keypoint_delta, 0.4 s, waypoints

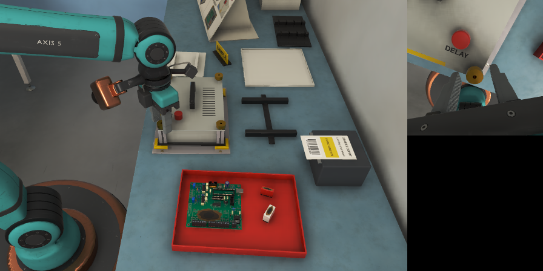R -107 595 646, 0 100 0, 59 0 -81, 44. Camera 671, 0 70 71, 100 0 0

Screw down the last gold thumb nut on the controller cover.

R500419501500501500500501499
